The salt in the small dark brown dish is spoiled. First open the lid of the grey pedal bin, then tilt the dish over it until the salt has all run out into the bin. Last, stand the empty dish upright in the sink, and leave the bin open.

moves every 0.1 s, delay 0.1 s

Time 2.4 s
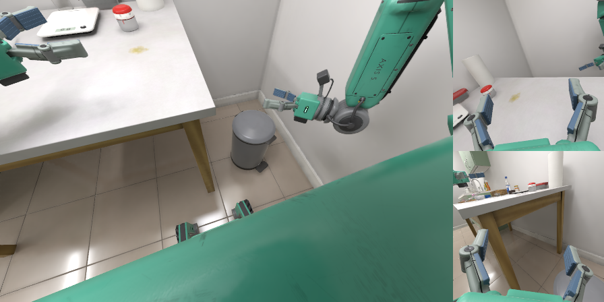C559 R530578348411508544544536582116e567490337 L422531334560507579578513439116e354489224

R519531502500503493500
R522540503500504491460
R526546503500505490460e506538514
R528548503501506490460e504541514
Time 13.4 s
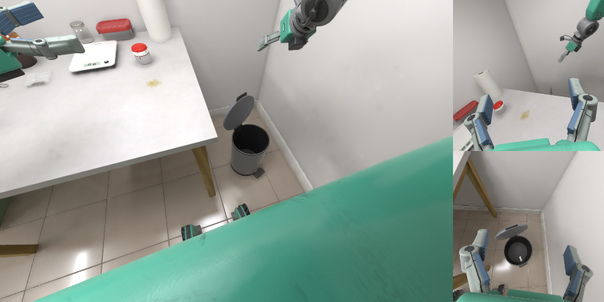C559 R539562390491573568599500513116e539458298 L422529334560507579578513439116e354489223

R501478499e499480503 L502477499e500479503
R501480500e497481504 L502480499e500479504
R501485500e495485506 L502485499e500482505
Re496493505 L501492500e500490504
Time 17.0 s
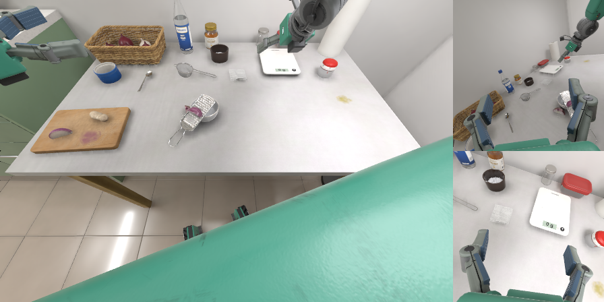C559 R540564390492573568599500512116e538459299 L422531334560507579578513439116e355489224

B513538512
B511533511
B509526509
B507520507
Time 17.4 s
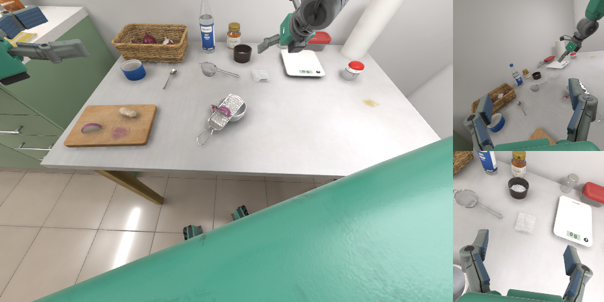C559 R540564390492573568599500512116e539459299 L423531335560507579578513439116e356488224

B505513505
hold
hold
hold
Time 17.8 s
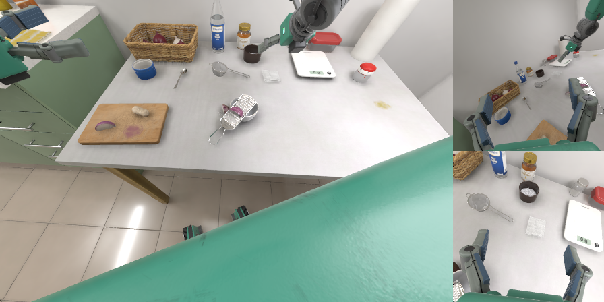C559 R540564390492573568599499512116e540459300 L423531335560507579578513439116e356488225

hold
hold
hold
hold
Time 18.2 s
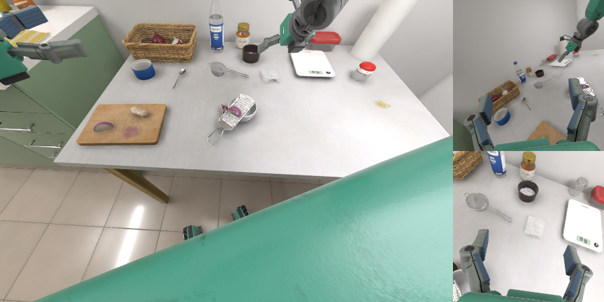C559 R540564390492573568599500512116e537459299 L422531334560507579578513439116e354489224

hold
hold
hold
R500501505
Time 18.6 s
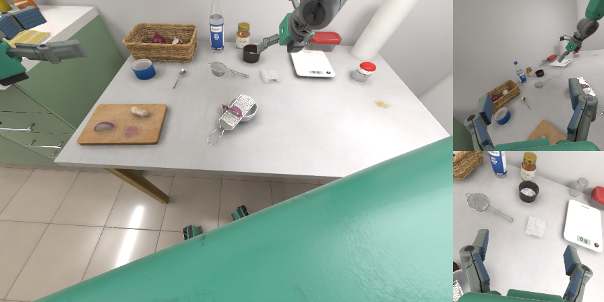C559 R539564390492573568599500512116e537459299 L422531334560507579578513439116e354489224

R499504512500499500500
R497508522500498500500
R496511529500497500500
R495514537500497500500
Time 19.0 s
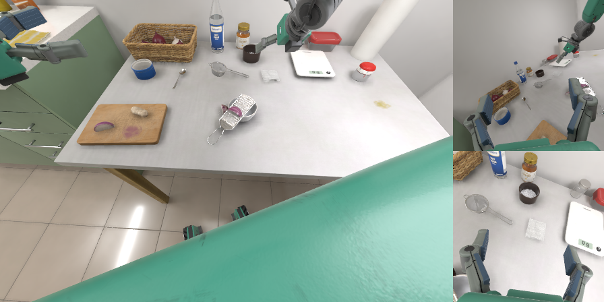C559 R538566395491573568599499514116e538461303 L422531334560507579578513439116e354489224

R494515541500497500500
R492516545501497501500
R492516545501496501500
R492517545500496500500
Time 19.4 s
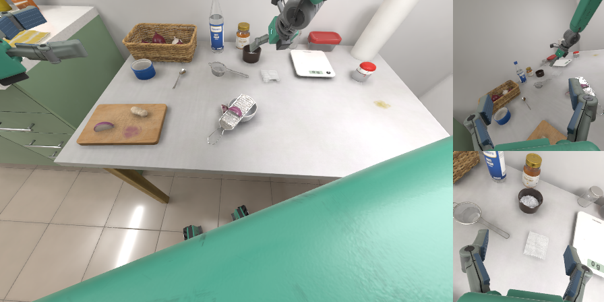C559 R535573414488573567598500519116e546473321 L422531334560507579578513439116e354489224

R493516544500496500500
R494514539501497501500
R495511533501497501500
R496507524
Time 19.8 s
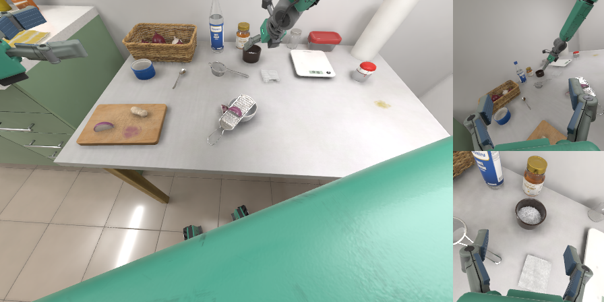C559 R531580431484574566597500523116e557486333 L422531334560507579578513439116e354489223

R498504517501498500500
R498501508
hold
hold
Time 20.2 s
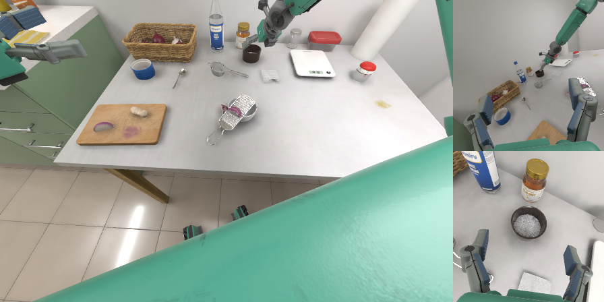C559 R530583437483573566597500526116e561491336 L422531334560507579578513439116e354489223

hold
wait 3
R501499498
hold
hold
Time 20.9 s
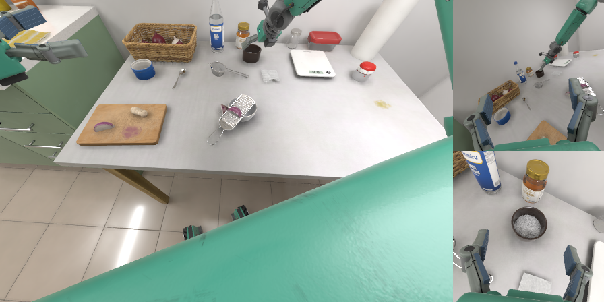C559 R530583437483573566597500526116e561491336 L422531334560507579578513439116e354489223

hold
R499502502
R498506506
R497511511
R497514514
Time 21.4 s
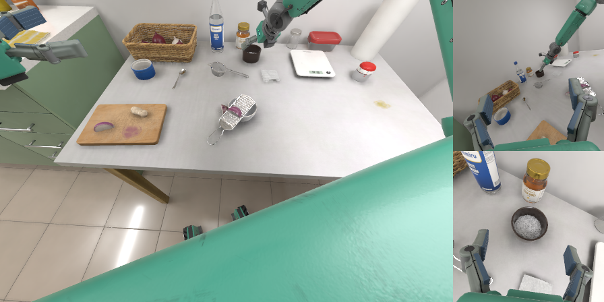C559 R529584439483573566597500526116e561495338 L422531334560507579578513439116e354489223

R497517517
R496518519
R495518518
R496517516
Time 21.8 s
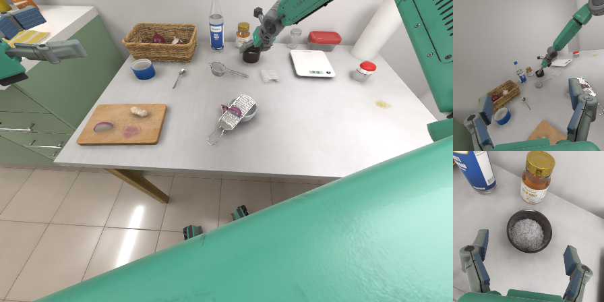C559 R528591445483573566597500526116e562505342 L422531334560507579578513439116e354489223

R497514513
R498511510
R499507507
R499504504
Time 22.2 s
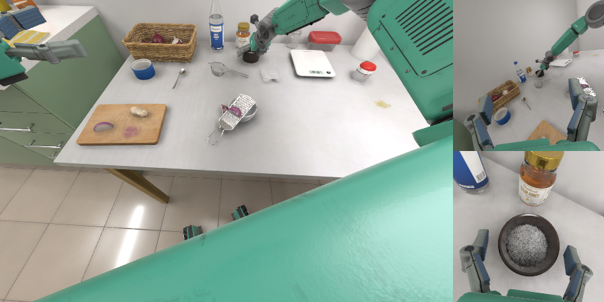C559 R526598451483573566597500526116e563517345 L422531334560507579578513439116e354489223

R500501501
hold
hold
R500498498500500500460
R500498498500500500460
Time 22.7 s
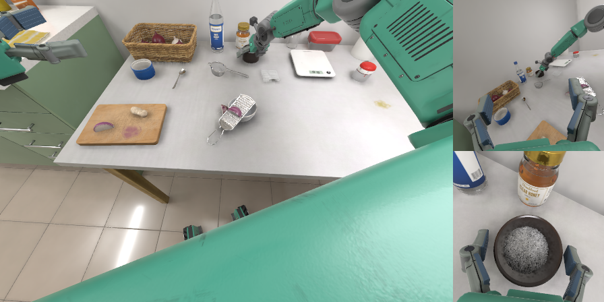C559 R526599453483573566597500526116e562520346 L422531334560507579578513439116e354489223

R500498498500500500460
R500498499500500500460
R500498499500500500460
R501498498500500500490
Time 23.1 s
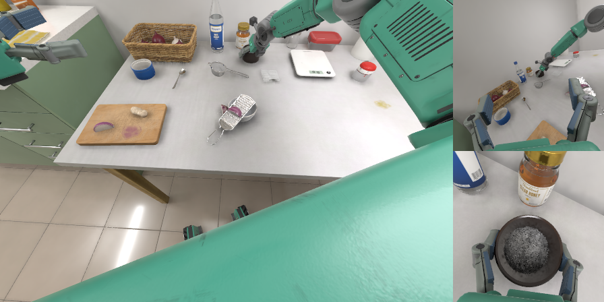C559 R526600453483573566597500526093e562521346 L422531334560507579578513439116e354489223

R501498498500500500490
R501498498500500500490
hold
hold
hold
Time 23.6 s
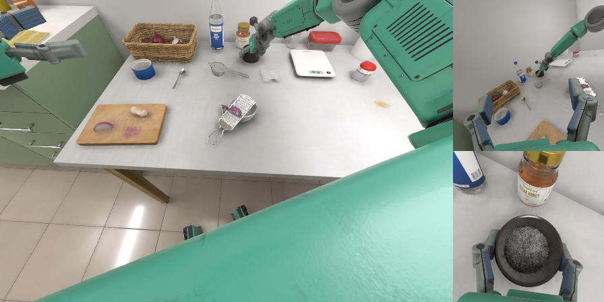C559 R526600453483573566597500526093e563521346 L422531334560507579578513439116e354489223

hold
hold
hold
R500498498
hold
R499497497
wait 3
R501494498
R501490497
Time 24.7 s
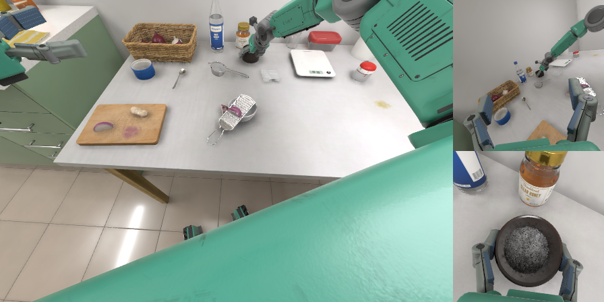C559 R525599453483573566597500526093e562520346 L422531334560507579578513439116e354489223

R501483495e498489498
R502478491
R502471487
R504467482
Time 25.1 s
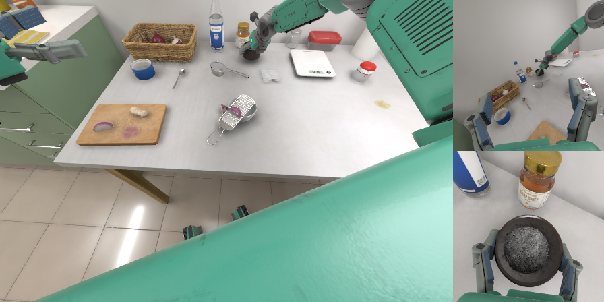C559 R526594451483573566597500526093e562514345 L422531334560507579578513439116e354489223

R505464475
R505465469
R505469463500501500500
R505473458499502500500
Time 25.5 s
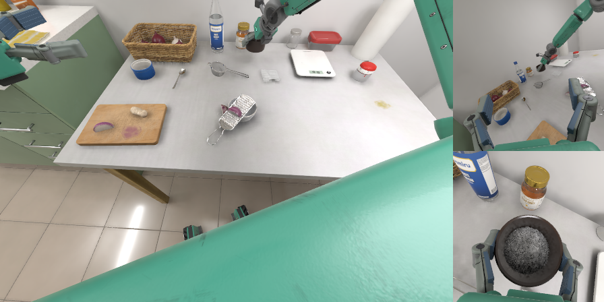C559 R528582443482573566597500526093e564496339 L422531334560507579578513439116e354489223

R504478453499502500500
R504482449500503500500
R504485447500503500500
R504485447500503499500
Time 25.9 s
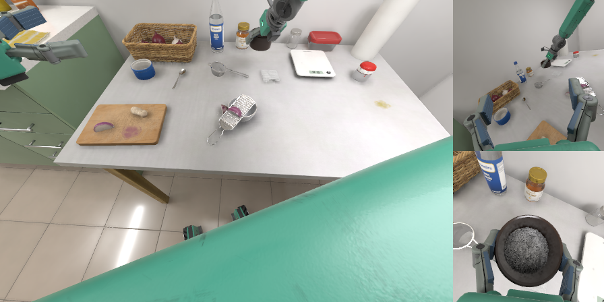C559 R530573425484573567597501523093e554477326 L422531334560507579578513439116e354489223

R505486447499503499500e472475464
R505487449499503500500e478478465
R505488454499502500500e483482468
R504490461500502500500e485487472
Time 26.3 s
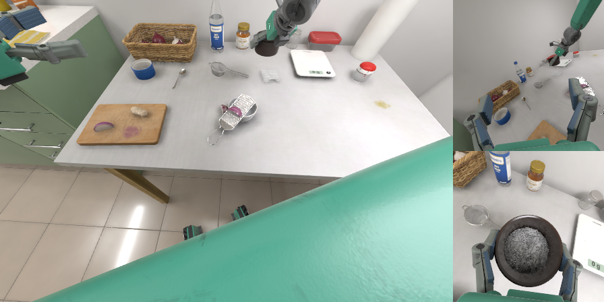C559 R533566402487573567598501518093e538463306 L422531334560507579578513439116e354489223

R503493470e490491480
R502495479
R501497489499500500500
R501499496
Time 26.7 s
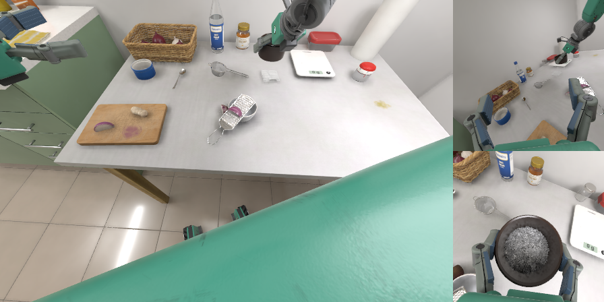C559 R534564391489572568599500516093e535460299 L422531334560507579578513439116e354489224

hold
hold
hold
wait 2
R502499500
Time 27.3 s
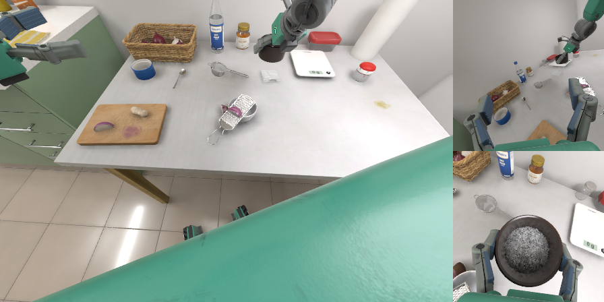C559 R534564391489573567599500516093e536459299 L422531334560507579578513439116e354489224

hold
hold
hold
hold
B498497500
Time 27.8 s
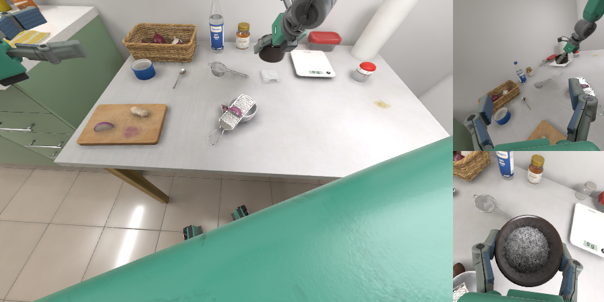C559 R534564391489573567599500516093e536460299 L422531334560507579578513439116e354489224

B495492500
B492486499
B489480499
B485473499
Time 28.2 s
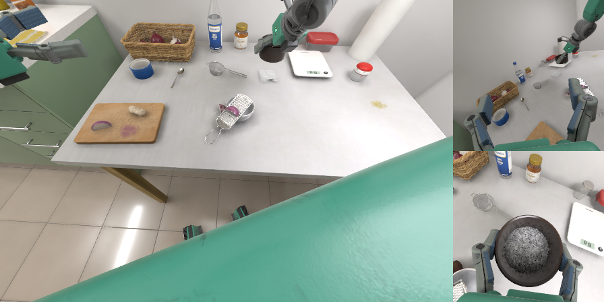C559 R535564391489573567599500516093e536460300 L423531334560507579578513439116e355489224

B481467499
B478462498
B476458497
B473454497
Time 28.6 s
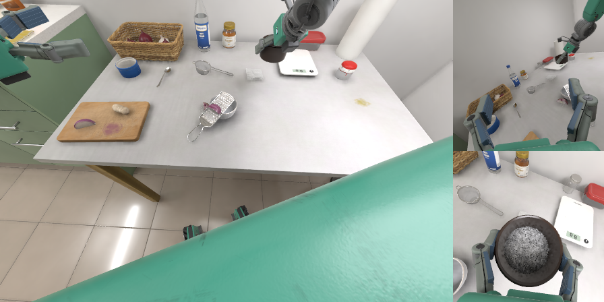C559 R535564391489573567599500516093e538460300 L423531335560507579578513439116e356488225

B470450498
B468445498
B467442497
B465439496
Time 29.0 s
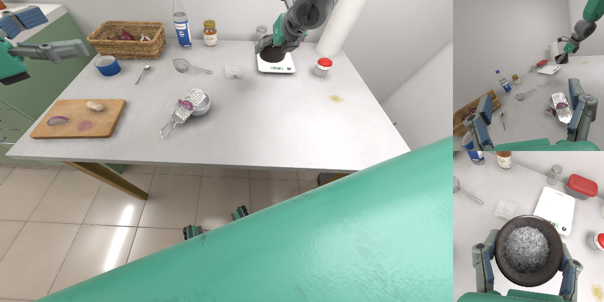C559 R535564391489573567599500516093e537460300 L423531335560507579578513439116e356488225

B463436496
B462435497
B462434497
B461433497
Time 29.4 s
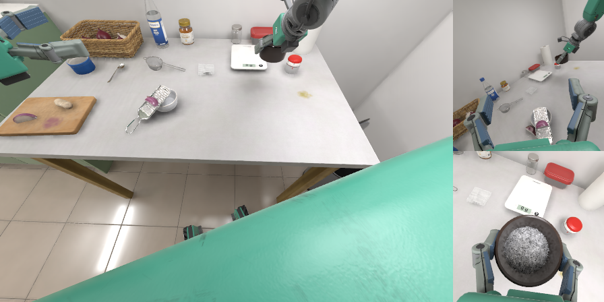C559 R535564391489573567599500516093e533460300 L423531334560507579578513439116e351488225

B461433496
B461433496
B462434497
B464436497
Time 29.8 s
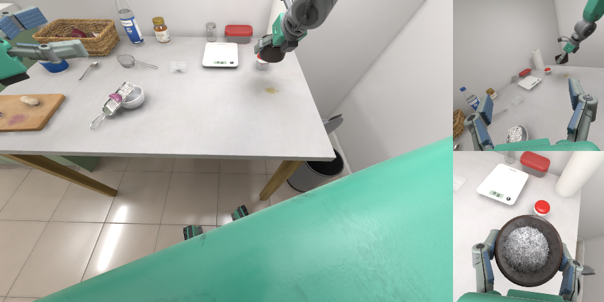C559 R534564391489573567599500516093e536460299 L422531334560507579578513439116e354489224

B465439497
B466441497
B467445497
B469448497
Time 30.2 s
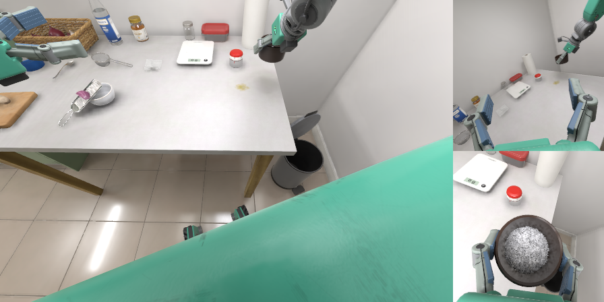C559 R534564391488573567599501516093e535460299 L422531334560507579578513439116e354489224

B472451497
B475456498
B478461498
B481467498
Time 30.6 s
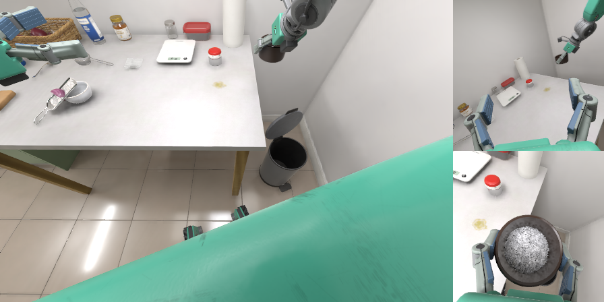C559 R534564391488573567599501516093e532460299 L422531334560507579578513439116e351489224

B484472499
B487478499
B490483499
B494490499
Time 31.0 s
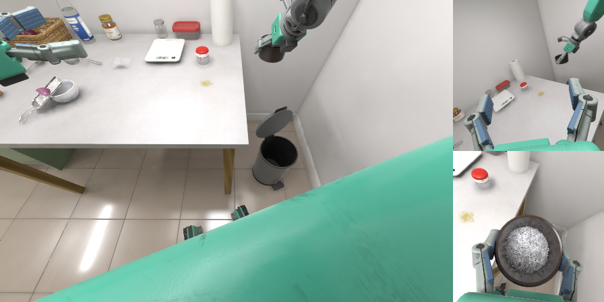C559 R533564391488573567599501516093e534460299 L422531334560507579578513439116e353489223

hold
hold
hold
R503504497500499500500 B500500500
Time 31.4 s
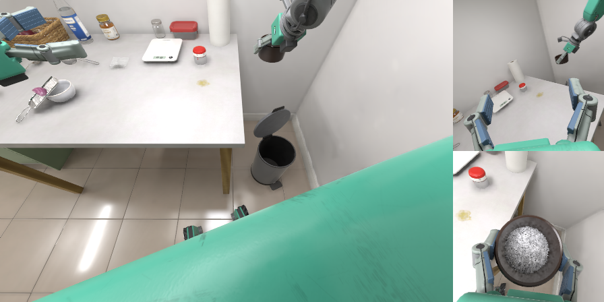C559 R533564391489573567599500516093e535460298 L422531334560507579578513439116e354489223

R508512495499498501500
R514523494498497503500
R517531493498496503500
R522541491498495504500
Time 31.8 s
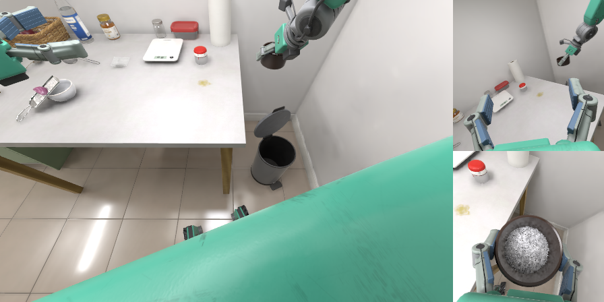C559 R538573389484574565598503520093e537463306 L422531334560507579578513439116e354489224

R524546489497494504500
R525549488497494504500
R525549488497494504500
R524549489496495504500
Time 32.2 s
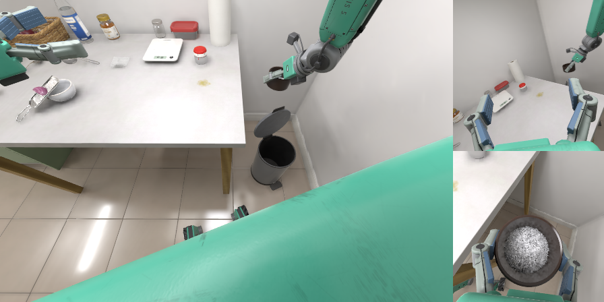C559 R547593385474576560595510528093e543475322 L422531334560507579578513439116e354489224

R523549489496497505500
R521549489495501506500
R518549490494505507500
R514549491493509507500
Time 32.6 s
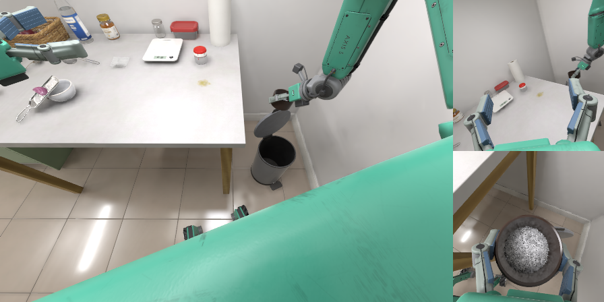C559 R556614381468577555594520527093e554491336 L422531334560507579578513439116e354489223

R512550491492512508500
R510549491491514508500
R509547492491515508500
R507544494491515508500e516541512
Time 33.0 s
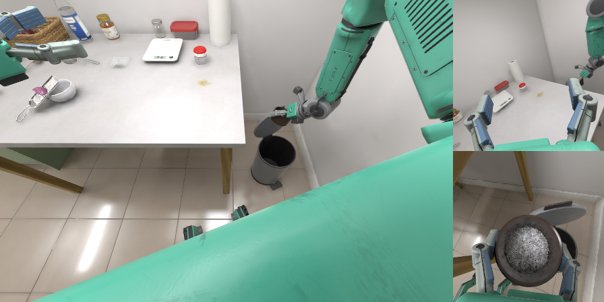C559 R560633378469580551595531509093e560504342 L422531334560507579578513439116e354489223

R505542495491516508500
R503538497492516508500
R502536498492516508500
R502534499493516508500
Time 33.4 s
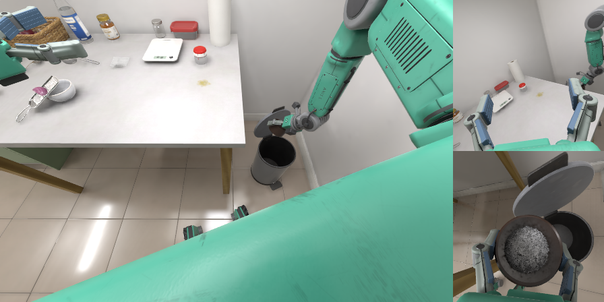C559 R561651377471583548590541484093e567520346 L422531334560507579578513439116e354489223

R501533500493517508500
R500531501493517509500
R500528502493516509500
R501525502493516509500
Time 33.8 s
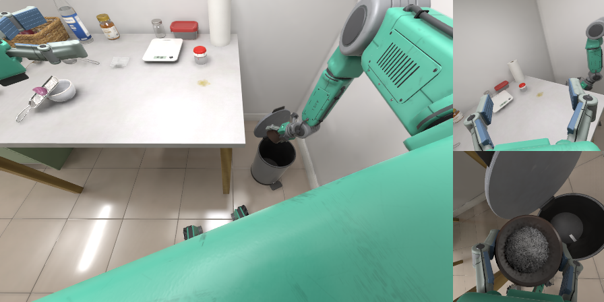C559 R562667378472584546575549456093e576536347 L422531334560507579578513439116e354489223

R501522503494516509500
R501519504495517509500
R501517505495517509500
R501516505495516510500
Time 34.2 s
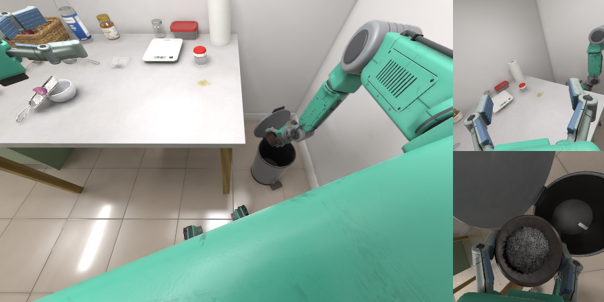C559 R562676380472585546556553436093e583546345 L422531334560507579578513439116e354489223

R501515505496516510500
R503513505497516510500
R502510505497516511500
R503506505498515512500
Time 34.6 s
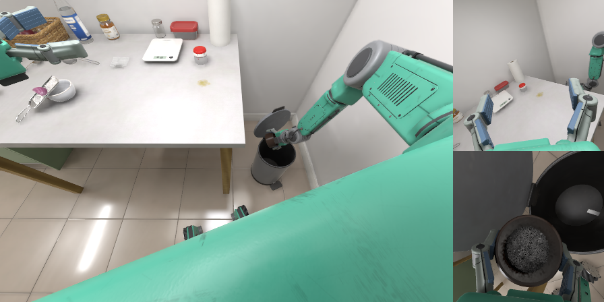C559 R562683382471583547531555423093e590555342 L422531334560507579578513439116e354489223

R504504505498515512500e518516490
R505502505499515513500e517515490
R504501504499515513500e517515489
R505499503500514514500e520516487
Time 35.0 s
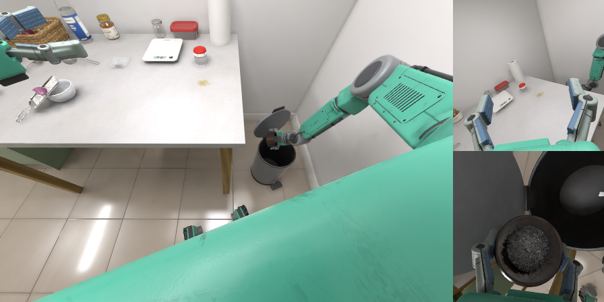C559 R564685384467579551507556418093e596559339 L422531334560507579578513439116e354489223

R505498503501513514500
R506497502502513515500
R505495502503512515500
R506494500505510516500
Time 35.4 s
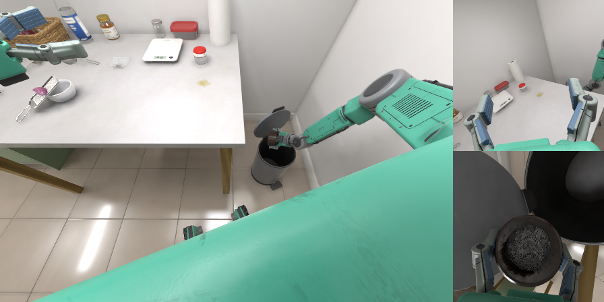C559 R566685386462570560477555420093e605567332 L422531334560507579578513439116e354489223

R506494500506509516500
R506495499507508516500
R506494499508507515500
R506495497508505514500
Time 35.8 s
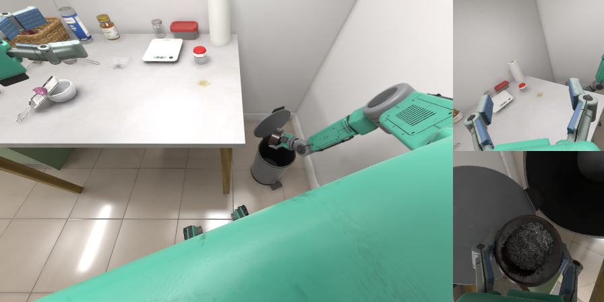C559 R568684386456557569458555428093e608571328 L422531334560507579578513439116e354489223

R505495497508504513500
R504495497508503512500
R505495497509503512500
R505495497509503511500
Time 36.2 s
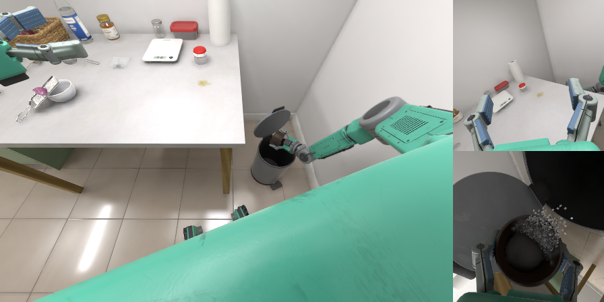C559 R571683385451541577444553437093e609578324 L422531334560507579578513439116e354489223

R504495496508502511500
R504495496508502511500
R505496496508501511500
R504496496509501511500
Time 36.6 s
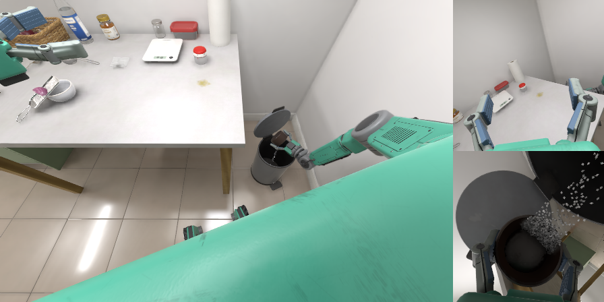C559 R573682384448521583433549445093e606588318 L422531334560507579578513439116e354489224

R504496497509501511500
R504497496507501510500
R503496496506501508500
R502496497505501506500
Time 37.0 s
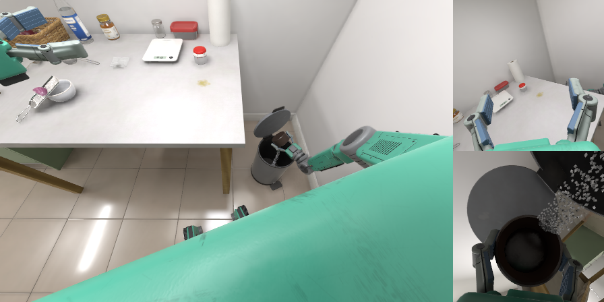C559 R575681383447505584425544450093e601597312 L422531334560507579578513439116e354489224

R501497498504501504500
R500497498502500502500
hold
hold
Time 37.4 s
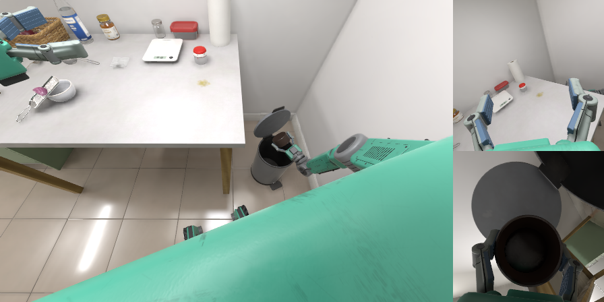C559 R575681382447500585424543452093e598600310 L422531334560507579578513439116e354489224

R500498500
hold
hold
hold
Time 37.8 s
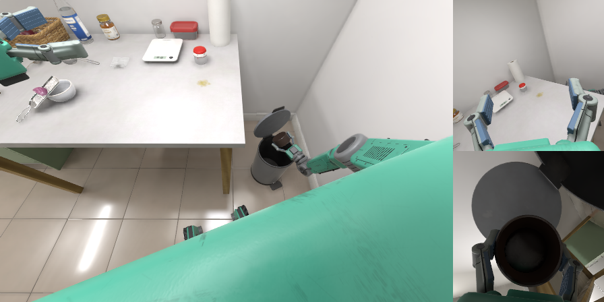C559 R575681382447500585424543452093e598600310 L422531334560507579578513439116e354489224

hold
R499495500499500498500
R498492501497500496500
R497487503494500493500
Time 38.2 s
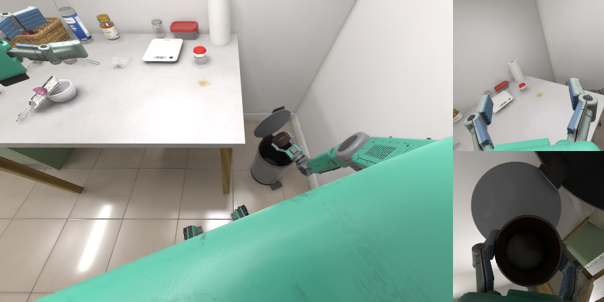C559 R575680383447504585425544451093e601597313 L422531334560507579578513439116e354489224

R496484503492499490500
R495480504491498487500
R494477504490498485500
R492473504489498484500
